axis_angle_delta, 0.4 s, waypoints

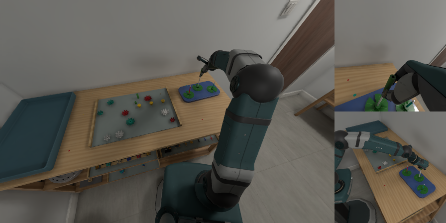R 727 9 143, 16 31 -94, 89 -45 0, 1, tips 15 35 124, 16 58 125, 7 45 62. Camera 14 181 615, 60 6 -80, 10 -99 0

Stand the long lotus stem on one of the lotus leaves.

position: 0.0 0.0 -0.8; rotation: -0.70 0.26 -0.66 0.1; gripper: 0.0; thumb: 0.1 1.3 -0.4; index: 0.2 -1.3 -0.5; middle: 0.0 -0.1 0.1
